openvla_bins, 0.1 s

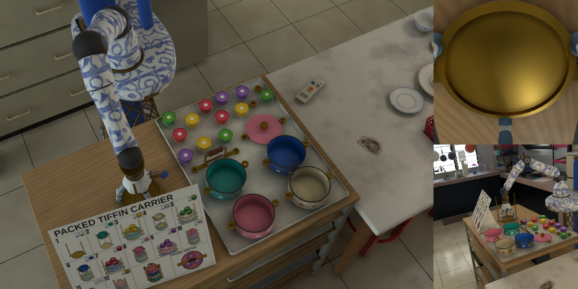R -254 173 1567, 0 55 83, -34 79 -52, 132, tips 0 -75 148, 65 38 147, -63 36 148. Base. Camera 1419, -1 -55 -84

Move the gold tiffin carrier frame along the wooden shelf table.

128 125 126 128 126 125 210 128 128 128 128 128 128 128 128 128 128 128 128
